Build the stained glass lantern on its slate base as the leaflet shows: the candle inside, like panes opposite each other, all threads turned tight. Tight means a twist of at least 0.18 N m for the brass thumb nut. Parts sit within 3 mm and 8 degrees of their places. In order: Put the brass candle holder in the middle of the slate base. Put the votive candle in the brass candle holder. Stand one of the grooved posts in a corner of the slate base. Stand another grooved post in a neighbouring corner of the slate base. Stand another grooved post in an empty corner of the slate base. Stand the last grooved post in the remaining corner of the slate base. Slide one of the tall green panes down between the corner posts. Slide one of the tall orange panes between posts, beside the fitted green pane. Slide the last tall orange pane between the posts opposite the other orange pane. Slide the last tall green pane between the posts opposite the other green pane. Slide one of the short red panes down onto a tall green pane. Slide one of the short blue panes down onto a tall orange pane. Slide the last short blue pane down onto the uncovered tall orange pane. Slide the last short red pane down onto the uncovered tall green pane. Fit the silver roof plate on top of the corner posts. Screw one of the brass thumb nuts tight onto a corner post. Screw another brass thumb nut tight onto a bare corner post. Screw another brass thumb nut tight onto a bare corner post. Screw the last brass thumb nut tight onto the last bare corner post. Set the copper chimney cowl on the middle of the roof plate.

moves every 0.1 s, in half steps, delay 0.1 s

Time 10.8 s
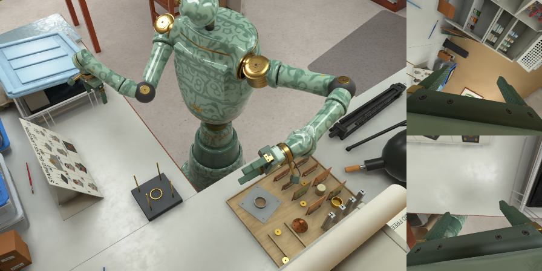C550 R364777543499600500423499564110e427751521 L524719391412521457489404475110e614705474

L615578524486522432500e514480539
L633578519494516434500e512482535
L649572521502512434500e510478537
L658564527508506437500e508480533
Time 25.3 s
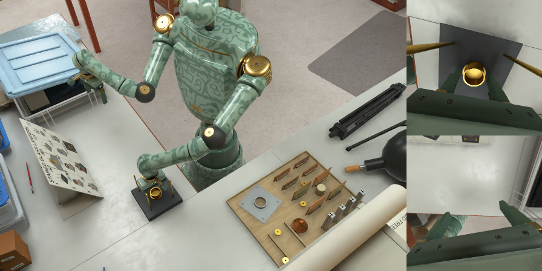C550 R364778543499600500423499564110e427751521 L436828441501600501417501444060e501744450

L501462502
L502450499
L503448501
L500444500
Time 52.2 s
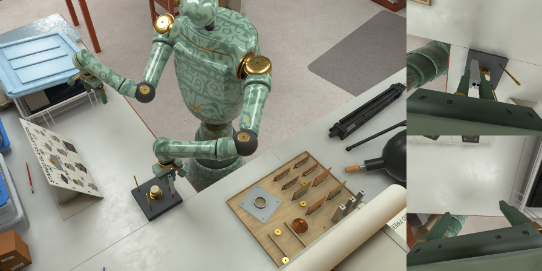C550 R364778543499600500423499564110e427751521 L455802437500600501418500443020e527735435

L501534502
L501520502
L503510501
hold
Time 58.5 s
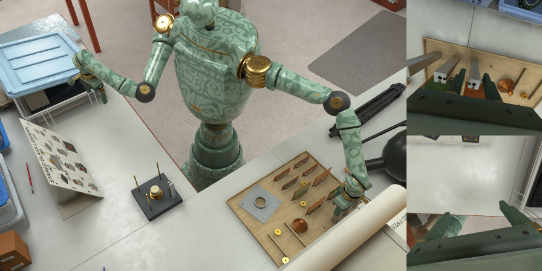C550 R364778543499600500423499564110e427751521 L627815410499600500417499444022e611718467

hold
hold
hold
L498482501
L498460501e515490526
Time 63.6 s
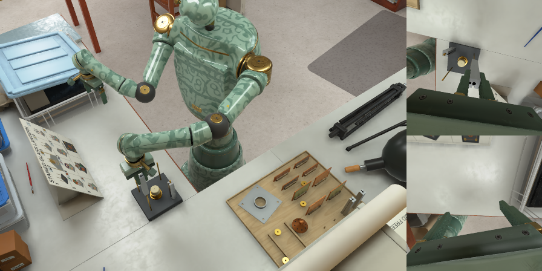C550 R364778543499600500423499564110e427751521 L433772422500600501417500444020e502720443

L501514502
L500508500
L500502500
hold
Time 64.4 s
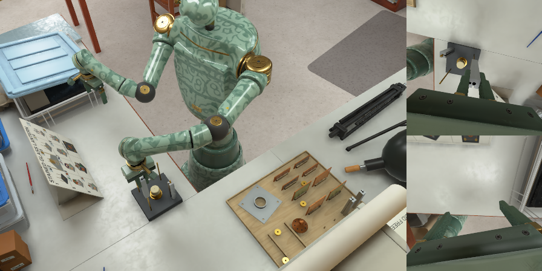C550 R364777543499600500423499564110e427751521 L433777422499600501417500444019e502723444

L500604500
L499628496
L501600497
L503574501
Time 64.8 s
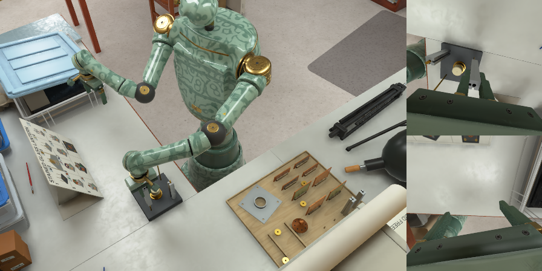C550 R364778542499600500423499564110e427751521 L432799422500600502417501444020e500734448

L502556499
L501538497
L502522499
hold
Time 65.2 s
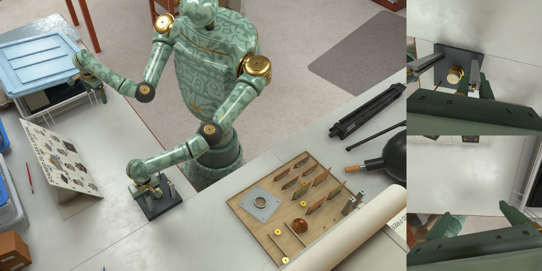C550 R364778543499600500423499564110e427751521 L432808422499600501417500444020e498739451

L502500499
L502500499
hold
L502500499499500498520
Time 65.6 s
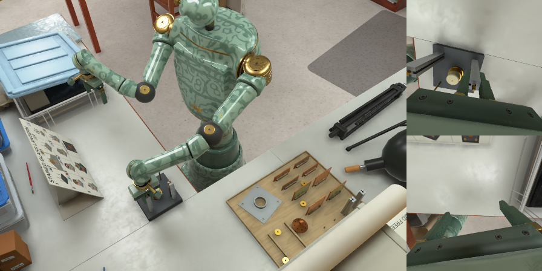C550 R364778543499600500423499564110e427751521 L432809422499600501417500444020e498739451

hold
hold
hold
hold
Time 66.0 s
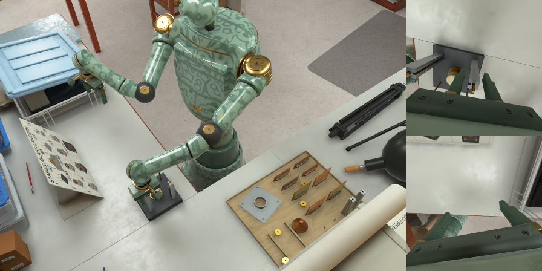C550 R364778543499600500423499564110e427751521 L433809422500600501418500443040e497739451

hold
L499480503
L501462502
L502450499
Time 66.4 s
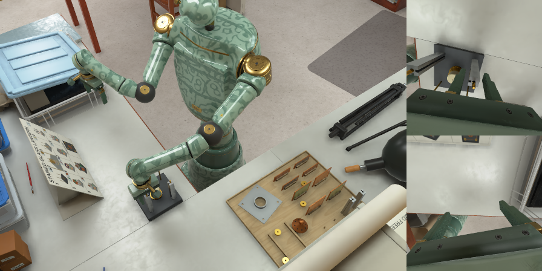C550 R364778543499600500423499564110e427751521 L433805422500600500417500444040e499737449

L507444500
L529436500500506500500
L560436501500512500500
L598460499500520500500
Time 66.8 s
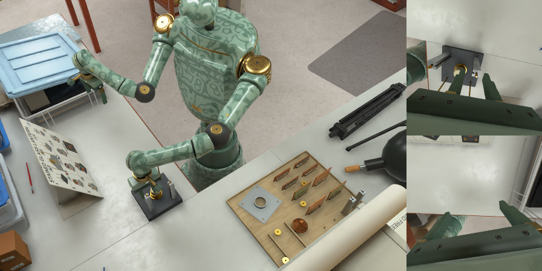C550 R364778543499600500423500564110e427751521 L439792422499600500415499447040e509731441

L624486499502528499500
L635502501503530498500e637506464
L638504502502530499500
L637504500502530499500
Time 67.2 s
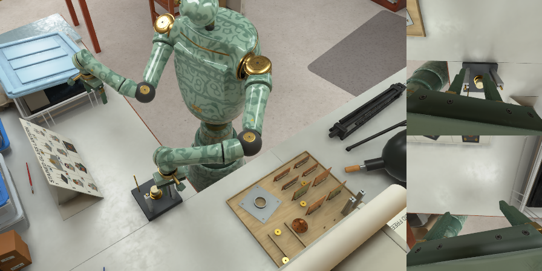C550 R364778543499600500423499564110e427751521 L466790421499600499406499466040e538731432

L637504500502530499500
L638504502503530498500
L637504500502530499500
L635504501502530499500
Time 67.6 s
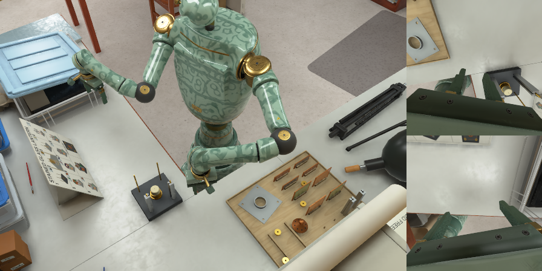C550 R364778543499600500423499564110e427751521 L495791421499600499401499488040e567728435

L635504501502530499500
L635504501502528499500
L637504500502528499500
L637504500502530499500
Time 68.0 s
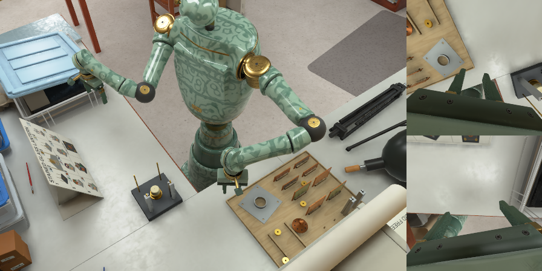C550 R364778543499600500423499564110e427751521 L524792420499600500400499510040e591722446

L634504499501530497500
L635504501499530498500
L634502499500528500500
L634502499500528500500
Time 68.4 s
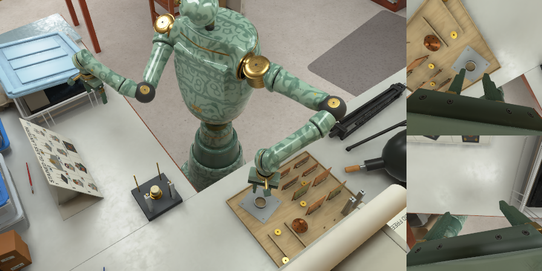C550 R364778543499600500423499564110e427751521 L553793420499600500405500531040e607713462

L633504500502530499500e544470569
L634504499502530499500
L633502500500530500500
L633502500499530498500
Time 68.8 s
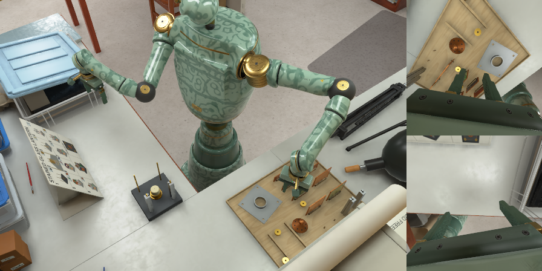C550 R364778543499600500423499564110e427751521 L582794420499600500414499552040e615707476

L633502500499528498500
L633504500500528500500e510494529
L634504499500530500500e507504522
L633502498500530500500e504508509
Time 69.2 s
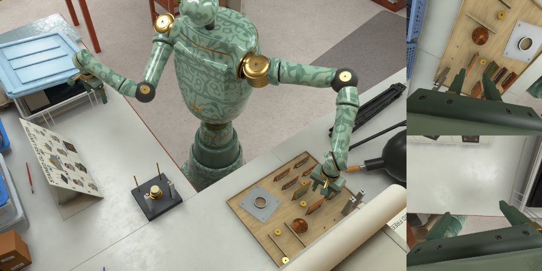C550 R364778543499600500423499564110e427751521 L611795419499600500428499569040e618705483

L631502499499530498500e502512499
L618506501499528498500e499518491
L597512501499522498500
L557520498499514498500
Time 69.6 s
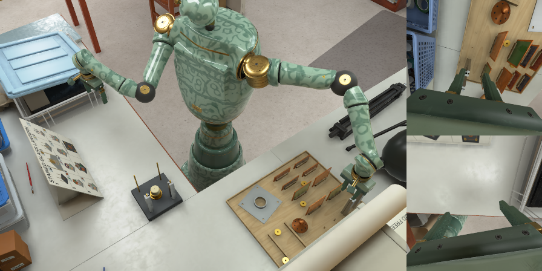C550 R364777543499600500423499564110e427751521 L636797419499600500442499581040e617709481

L523526499
L504522499
L500512500
L497506499
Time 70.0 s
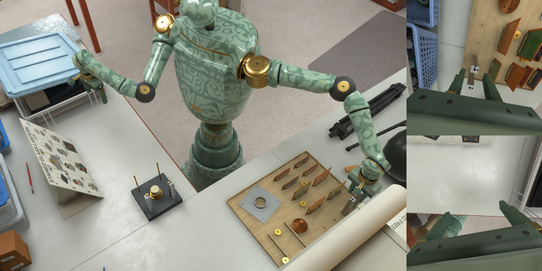C550 R364777543499600500423499564110e427751521 L640801419499600500444500583040e617712479

hold
hold
hold
hold
L500514500
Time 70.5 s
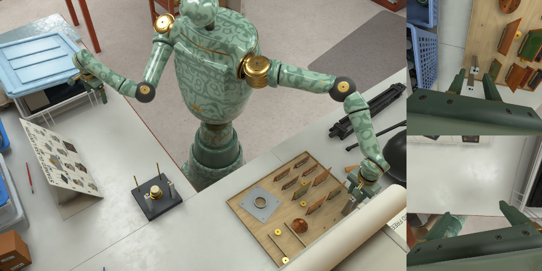C550 R364778543499600500423499564110e427751521 L639801419499600499444500583040e617712479

L500532500
L500546500
L500554500
L500548500
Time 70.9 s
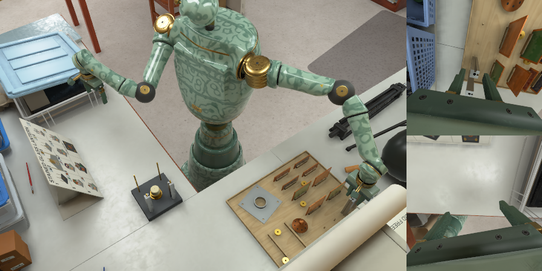C550 R364778543499600500423499564110e427751521 L639809419499600500444500583040e615716474

L500532500
L500514500
hold
hold
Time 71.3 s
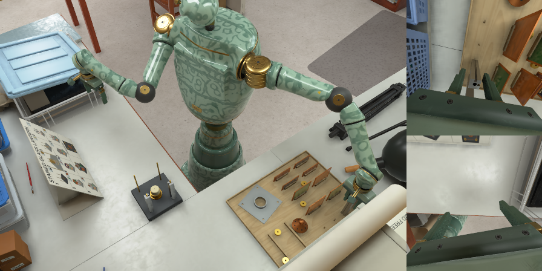C550 R364777543499600500423499564110e427751521 L639815419499600500444500583040e614718472

L501500502500500500460
hold
hold
hold
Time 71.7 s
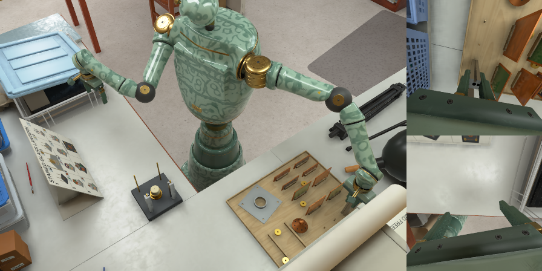C550 R364778543499600500423499564110e427751521 L639815419499600500444500583020e614718472

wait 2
L498482501
L498462501
L495440503500498500500
L484424506501496502500e517464539
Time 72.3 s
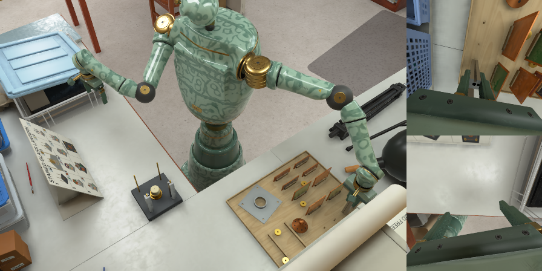C550 R364777543499600500423499564110e427751521 L639810419499600500444500583020e615714476

L458414509501490502500e518454548
L428414514500482500500e514444550
L398434520500478500500e509450547
L380460525501474502500e504466535
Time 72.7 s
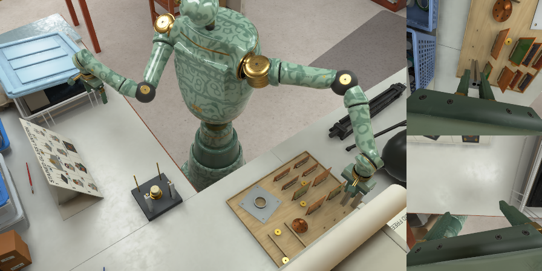C550 R364777543499600500423499564110e427751521 L628792421500600499436501577020e619703487

L371474526501470502500e502476521
L369480527501470502500e499484510
L369480527501470502500e498490501
L369480527501472502500e497500488
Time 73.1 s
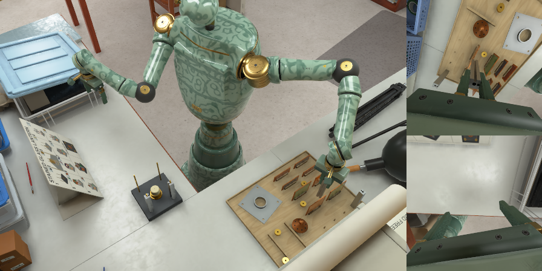C550 R364778543499600500423499564110e427751521 L601787427501600499422501562020e619699489

L369480527501472502500e494506477
L369482527501470502500e494516466
L370482529501470502500
L371480526499470503500
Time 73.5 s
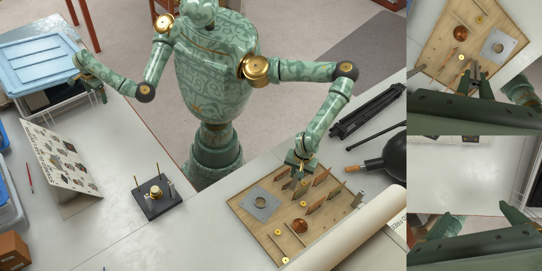C550 R364777543499600500423499564110e427751521 L573782433501600499410501544020e617702482

L371480526501472502500
L371480526501472502500
L371480526501470502500
L374480527501470502500
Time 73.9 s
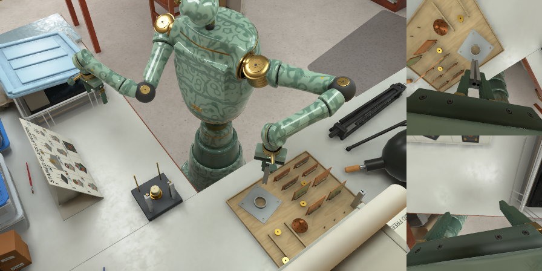C550 R364778543499600500423499564110e427751521 L546778438500600500403501523020e609710464

L374480527501472502500
L371480526500472500500
L371480526500472500500
L372480525498472501500e369538422
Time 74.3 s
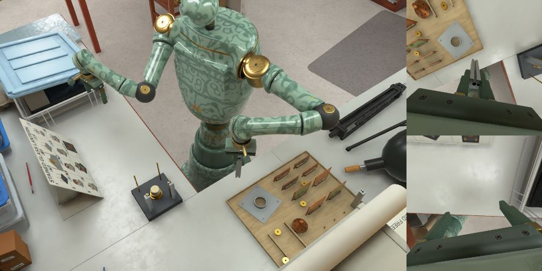C550 R364777543499600500423499564110e427751521 L518774444501600500400501502020e587723443

L372480528499470503500
L372478528501470502500
L374480527501472502500
L372480525498472501500
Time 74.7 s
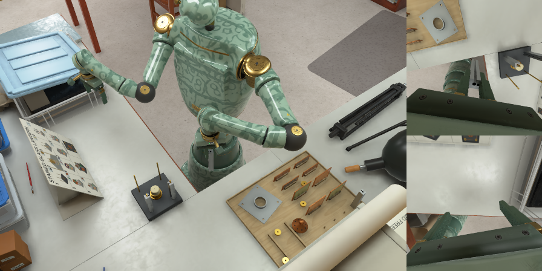C550 R364777543499600500423499564110e427751521 L491769450500600500402500479020e556727432

L371480526498472501500
L374480527499472503500
L374480527499472503500
L375480526499472503500e381476527
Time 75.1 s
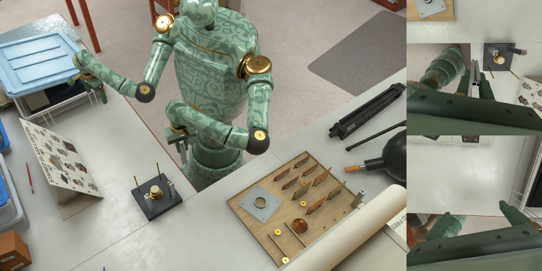C550 R364778543499600500423499564110e427751521 L463765455500600500409500459020e526726434

L390486523499476503500
L411496518499480503500
L448512508501488502500
L479522502
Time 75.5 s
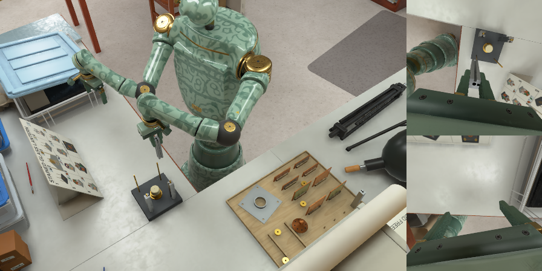C550 R364778543499600500423499564110e427751521 L441763461500600500417500444020e508723440

L497520499
L502512499
L500506500498500501500
hold
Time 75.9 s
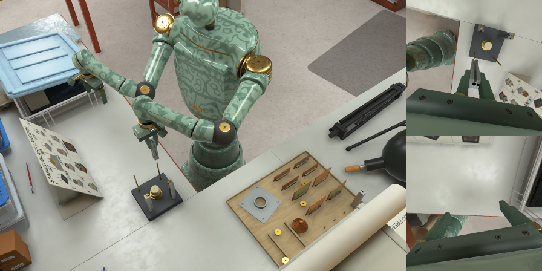C550 R364778543499600500423499564110e427751521 L440767460500600501418500443020e508726440

hold
hold
hold
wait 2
L503512501
